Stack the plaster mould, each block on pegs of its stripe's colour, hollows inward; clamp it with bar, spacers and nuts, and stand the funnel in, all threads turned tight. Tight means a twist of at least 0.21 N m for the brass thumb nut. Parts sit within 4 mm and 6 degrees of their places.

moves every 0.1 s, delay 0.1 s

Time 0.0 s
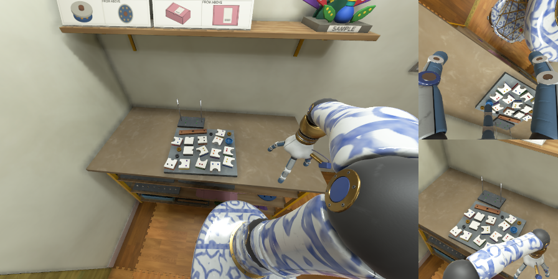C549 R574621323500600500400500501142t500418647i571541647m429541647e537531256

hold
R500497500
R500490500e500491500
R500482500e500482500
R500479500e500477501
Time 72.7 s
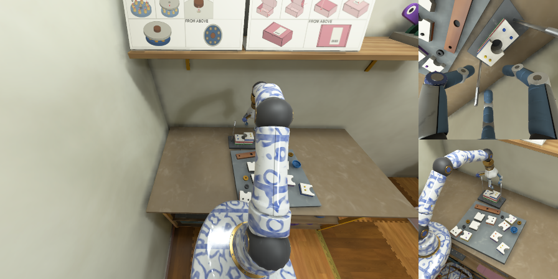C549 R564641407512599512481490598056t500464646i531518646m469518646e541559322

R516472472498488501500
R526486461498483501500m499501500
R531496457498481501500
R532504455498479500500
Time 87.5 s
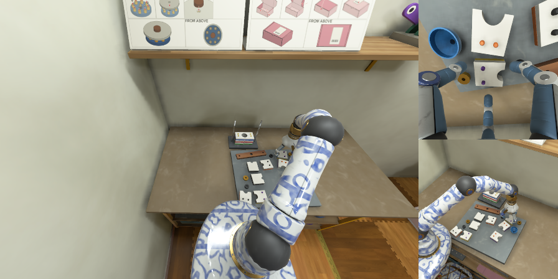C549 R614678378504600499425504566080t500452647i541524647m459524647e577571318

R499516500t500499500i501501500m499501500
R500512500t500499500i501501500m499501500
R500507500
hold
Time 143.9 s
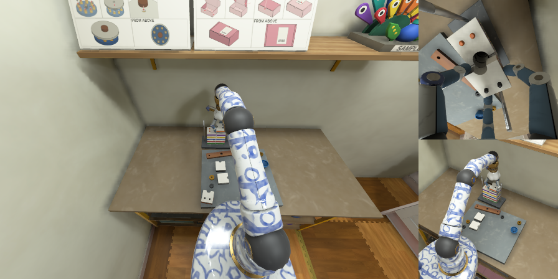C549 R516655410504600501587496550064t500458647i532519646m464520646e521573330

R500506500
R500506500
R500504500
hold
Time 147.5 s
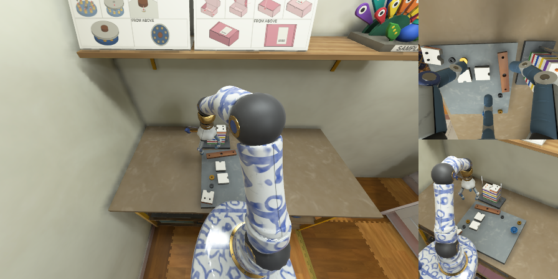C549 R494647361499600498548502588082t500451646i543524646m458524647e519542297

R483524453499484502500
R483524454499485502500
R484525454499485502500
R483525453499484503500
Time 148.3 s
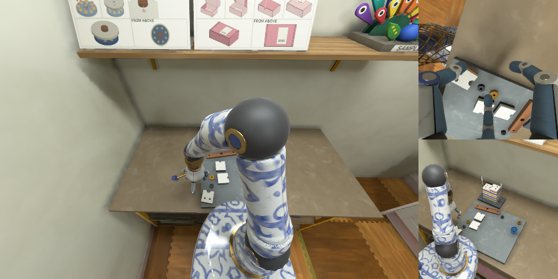C549 R480668321494600497503503600082t500451646i543524646m458524647e516539289

R493511479499493502500
R497505490
R499502497
hold
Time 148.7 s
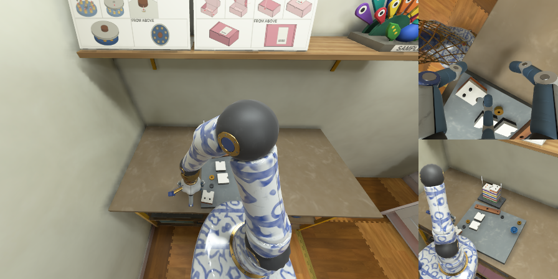C549 R476673311493600496492504600082t500451646i543524646m458524647e513540289

hold
hold
hold
B500496500
B500485500
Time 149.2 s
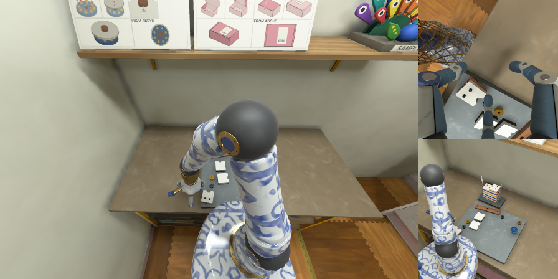C549 R476673311493600495492504600082t500451646i543524646m458524647e513540289

B501471500
B501461500
B501459500
B501465500
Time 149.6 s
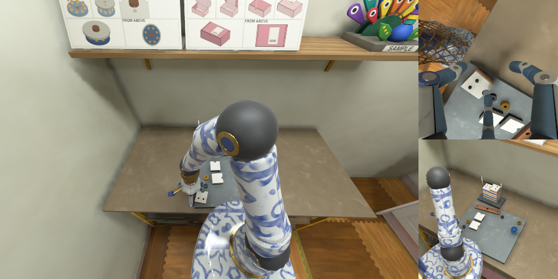C549 R476673311493600495492504600082t500451646i543524646m458524647e513540289

B501478500
R499500500
hold
hold
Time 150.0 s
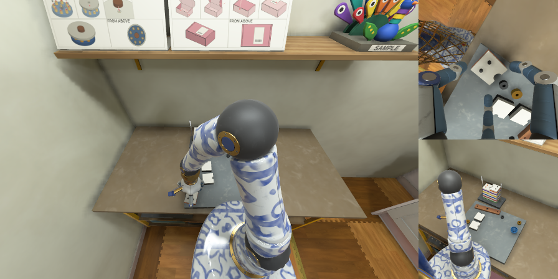C549 R476673311492600495492504600082t500451646i543524646m458524647e513540289

hold
hold
hold
R502508498
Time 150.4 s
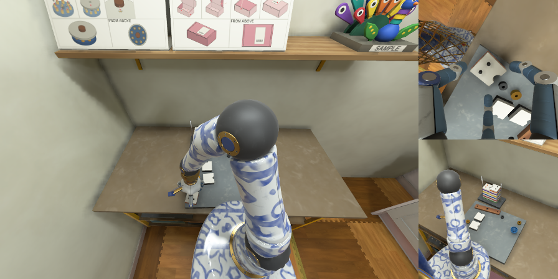C549 R476673311493600495492504600082t500451646i543524646m458524647e513540289

R503516497
R503519497
R502519498500499500500
R502518499
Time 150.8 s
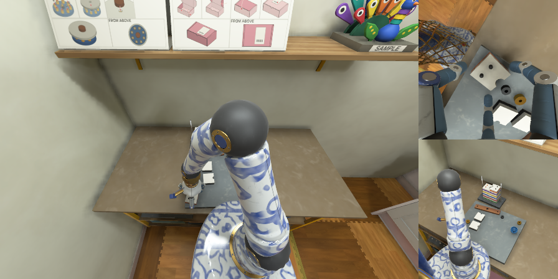C549 R477678310493600495492504600082t500451646i543524646m458524647e510542292

R501515500
R500508500
hold
Rt500506500i495497500m505497500
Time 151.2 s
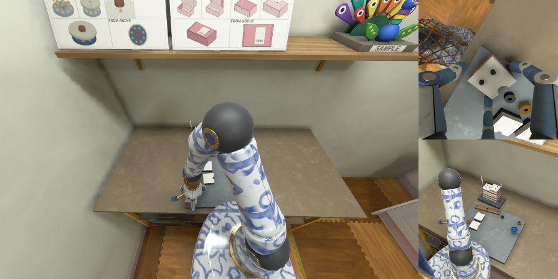C549 R477684310493600495491504600082t500451646i543524646m458524646e507546296

Rt500511500i490495500m510494500
Rt500503500i496498500m504497500
Rt500505499i492496499m511494499
Rt500504499i493496498m510494499
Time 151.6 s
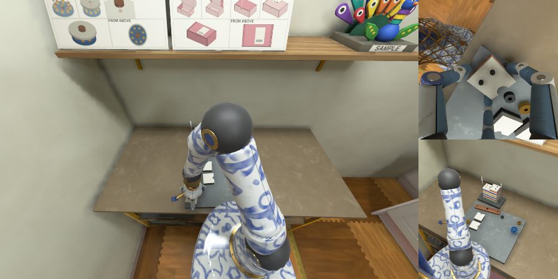C549 R477684310493600496491504600071t500458647i537521647m461523646e506546296

Rt500507499i491495498m511494499
Rm511494499
hold
hold
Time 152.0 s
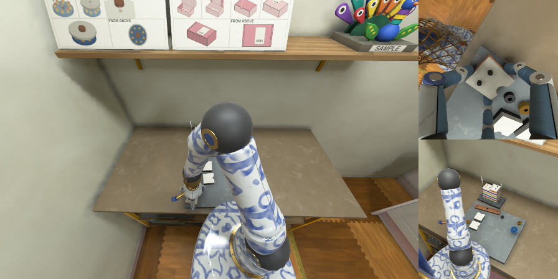C549 R477684310493600496491504600063t500463646i535518646m463520646e506546296

hold
R500498499i492498499
R500492499
R500484500i491498499m509497499
R500478500m509498499
R500477500
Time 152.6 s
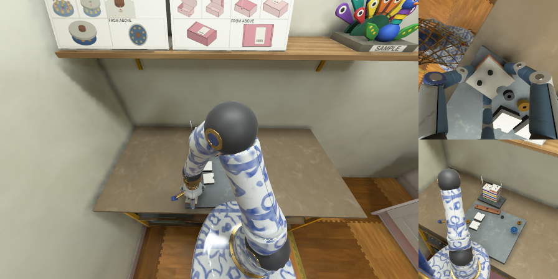C549 R477680310493600495491504600062t500463646i535518646m464519646e510542292

R500482500
R500489500
Rm510499498
R500498500i491497498
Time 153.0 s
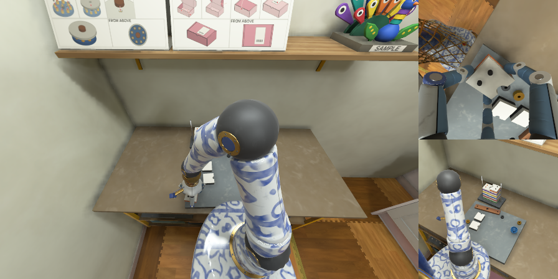C549 R477674310492600495491504600062t500463646i535518646m464519647e513540289

hold
Rm509498498
R500498504500502500500i491498498
R501494511500505499500
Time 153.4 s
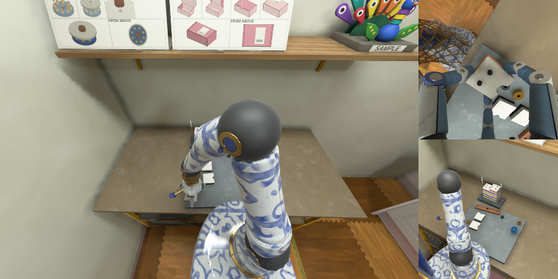C549 R477673310493600495491504600062t500464646i536517646m464520646e514540288

R503487522500510499500
R503480533500515499500i491499498
R504476541500518499500
R505475544500520499500
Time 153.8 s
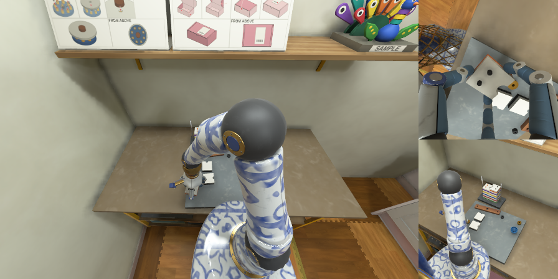C549 R478668319493600496505504600062t500464646i536517646m464520646e516539288

R505474546500521499500
R505475546501520499500
R505474546501520499500
R505474545501521499500i490499499
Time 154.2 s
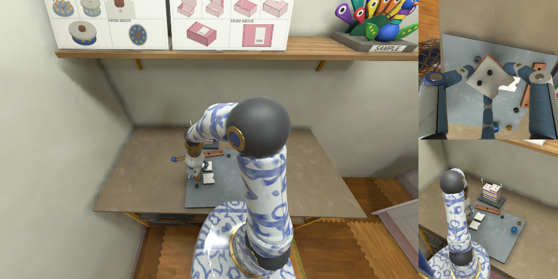C549 R480657338494600498534504594062t500464646i536517646m464520646e517539290

R505474546501521499500
R505474546500521499500
R505474546501520500500
R505475545501520500500i490499498
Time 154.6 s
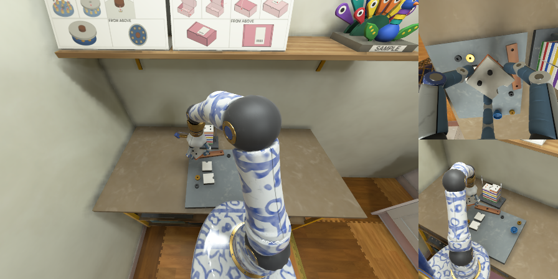C549 R482645360495600500564503577062t500464646i536518646m464520646e516543297

R505477546501521500500
R505480549501521500500
R505484550501521500500
R505488550501521500500
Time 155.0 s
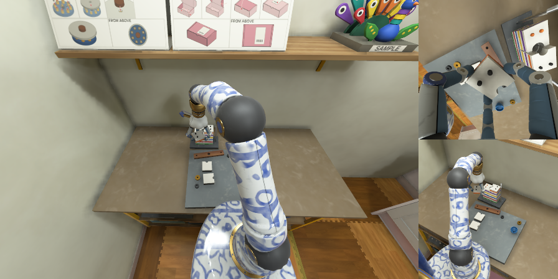C549 R484637378495600502582503557062t500464646i535518646m464520646e513548304

R505492550502520500500
R505496547502519500500
R504498539501516500500
R503500529501511501500
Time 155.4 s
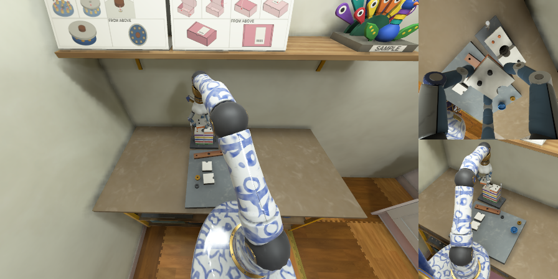C549 R486633400497600504596502527062t500464646i535518646m464520646e510565322

R502500517501506501500
R501499507
hold
R500499500501500500500m509497498
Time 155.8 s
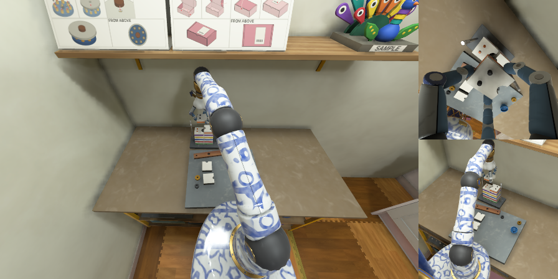C549 R487633407496600504598503519062t500464646i535518646m464520646e510570325

hold
hold
R496508501t500501500
R492517502500501500500
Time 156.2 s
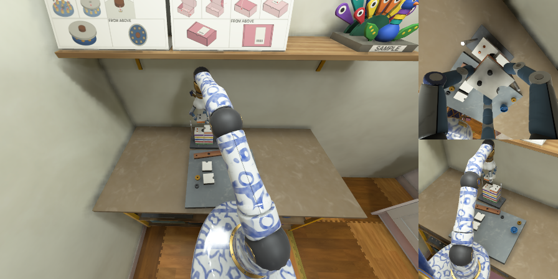C549 R487633407496600505598503519062t500464646i535518646m464520646e510570325

R489529502
R488535502
R490531501
R493521501
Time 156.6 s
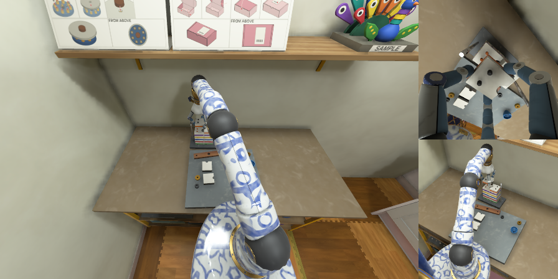C549 R483644408497600505598502518062t500464646i535518646m464519646e508574327

R497511500
hold
Rm510498498
hold
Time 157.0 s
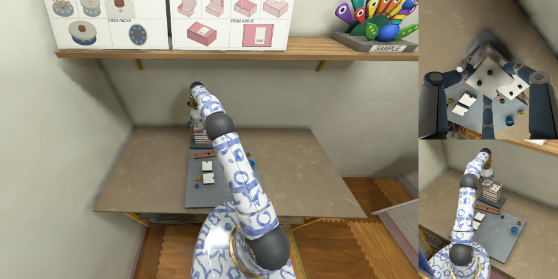C549 R481650408497600505598503518062t500464646i535518646m464519646e506576327

R500499501
R497501503
R495503505499500501500
R497507504
R500510502
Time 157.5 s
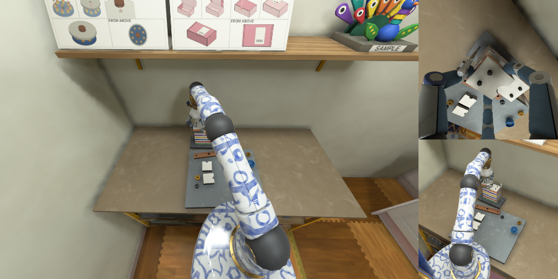C549 R480651409496600504598503518062t500464646i535518646m464520646e506579329

R501510501
R502509501
R502507501
R501506500
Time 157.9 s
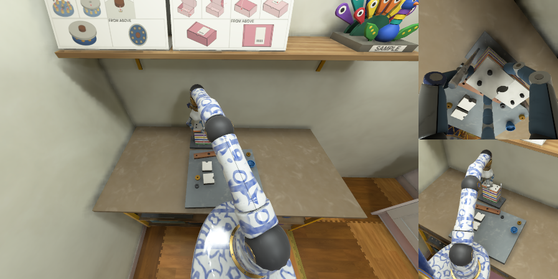C549 R480655410496600504598504518062t500464646i535518646m464520646e506581330

R501506500
R501507500
hold
hold
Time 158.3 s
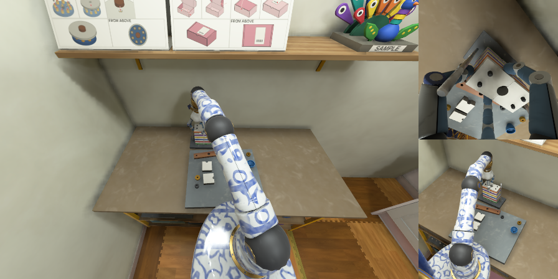C549 R480658410496600504598504518062t500464646i535518646m464520646e506582330

hold
R500501500t501500500i493500499m508499499
Ri498500500m503499500
Ri501500500m499500500
Rt500498500i501501500m499501500
Rt500497500i501501500m498501500
Rt500497500i502502500m498502500
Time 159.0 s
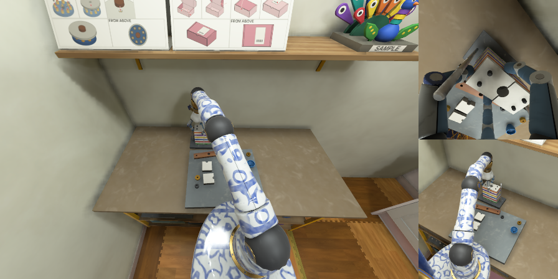C549 R480658410496600504598504518065t500463646i537518646m462520646e506582330

Rt500496500i503502500m497502500
Rt500496500
Rt500496500i501501500m500501500
Rm501500500
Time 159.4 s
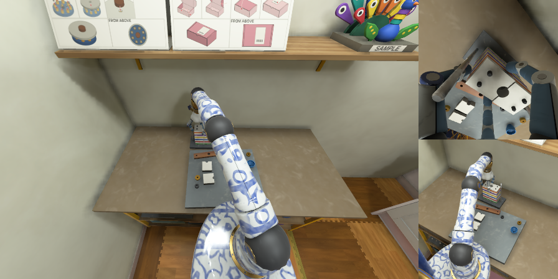C549 R480659410496600504598504518072t500458646i539520646m460522646e506582330

hold
Rm501499500
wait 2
R500491500t500500501
R500481500
R504469498t500501500
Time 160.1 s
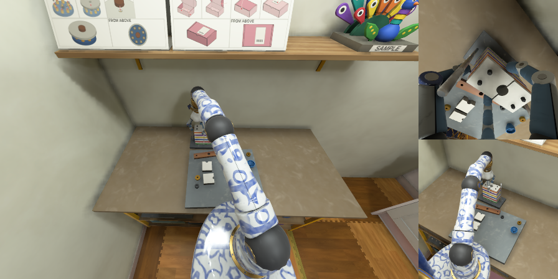C549 R480656410496600504598504519072t500457646i539520646m461521646e506581330

R508462496t500497500i502501500m499501500
R512457490499498500500t500495500i503503500m497502500
R514457483499495500500
R514468470499491499500t500497500i502503500m498502500
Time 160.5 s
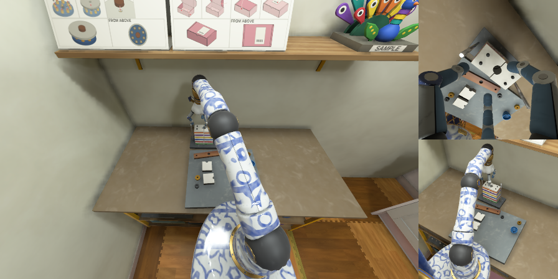C549 R484640407495600504598504521076t500454646i541522646m459522646e509574327

R512483457499486498500
R509499451499482498500
R507512450498479498500
R506524455498479498500
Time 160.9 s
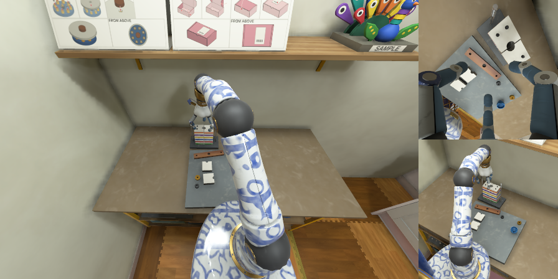C549 R489635389496600503591502541080t500452646i542524646m458524646e512555313

R505532460498479498500
R504538465498480499500
R505542469498481499500
R504544472498481499500
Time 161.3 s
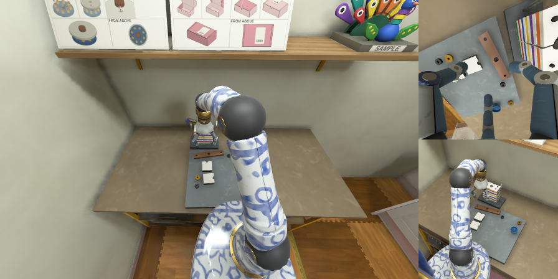C549 R491649372498600500574502567080t500452646i542524646m458524646e515548305

R504544473498481499500
R504542475498483499500
R503539477498485500500
R502529482499488500500
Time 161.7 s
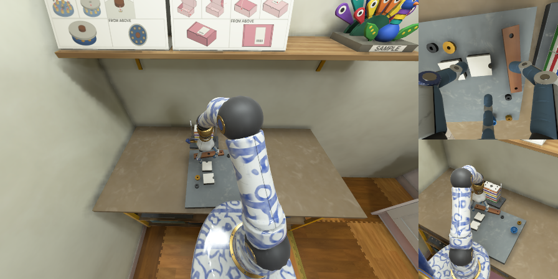C549 R493670360500600496552503585080t500452646i542524646m458524646e514550308

R502519488499492500500
R501509493499496500500
hold
hold
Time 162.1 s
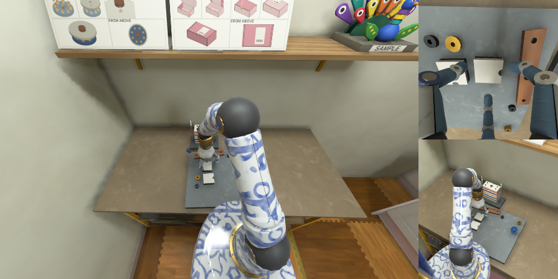C549 R494675357500600496545504589080t500452646i542524646m458524646e514551309

hold
R500506500
R500513500
R500517500
R500516500
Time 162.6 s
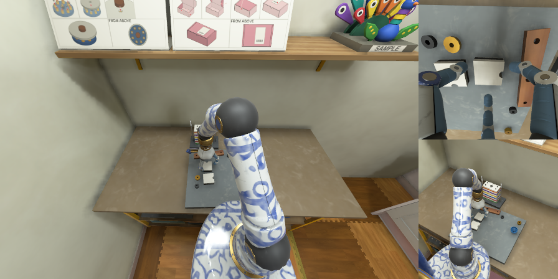C549 R494678356500600495545504589080t500452646i542524646m458524646e513553311

R500515499
R500513500
R500508500
R500502500
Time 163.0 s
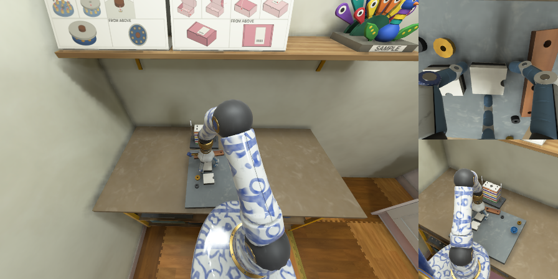C549 R494684356500600495545504589080t500452646i542524646m458524646e512556314

hold
Rt500503500i497499500m502499500
Rt500508500i492496500m507496500
Rt500501500i498499500m502499500
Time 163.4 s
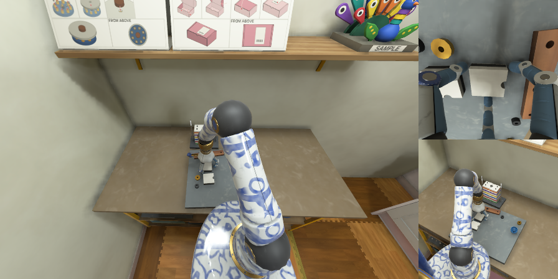C549 R493685356500600495545504589080t500453646i542524646m459524646e512556314

Rt500505499i494496499m507496499
Rt500504500i500500501m503498500
Rm504498500
Rt500501500i498499500m501500500
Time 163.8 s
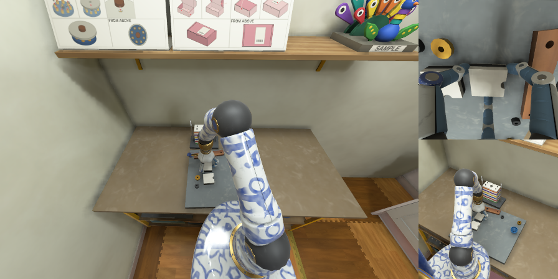C549 R493685356500600495545504589068t500458646i537521646m465520646e512556314

Rt500503499i492495498m506497499
R500499500t500505499i489493498m508495499
R500494500t500506499i491494498
R500487500t500507499i491494499
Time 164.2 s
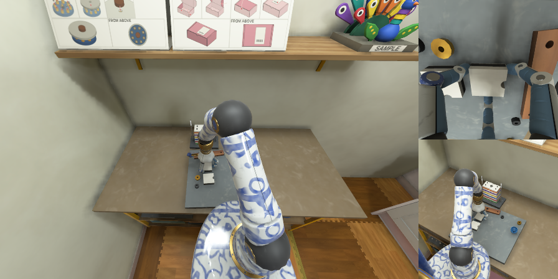C549 R493684356500600495545504589065t500458646i535521646m467519646e512556314

R500481500t500508499m507497498
R500477499i492494498
R500479500
R500485500
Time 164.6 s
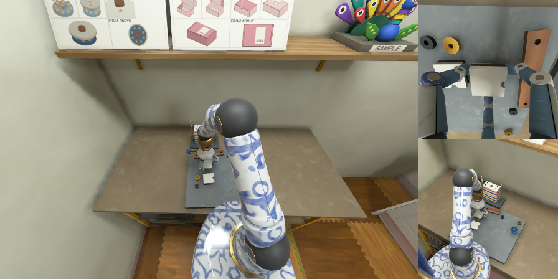C549 R493675356500600496545504589064t500459646i535521647m467519646e514551309

R500492500
hold
hold
hold
B500503500
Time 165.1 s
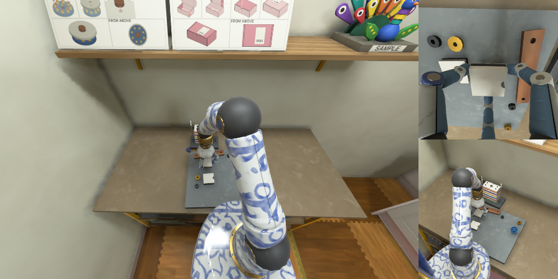C549 R493673356500600495545504589064t500459646i535521646m467519646e514550308

B499511500
R500500500 B498522500
Ri492493498m506495499 B498532500
B498536500
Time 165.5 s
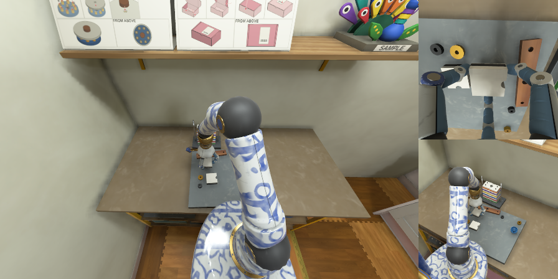C549 R493673356500600495545504589064t500459646i535521646m467519646e516550308

B497536500
B497531500
B498523500
B500511500
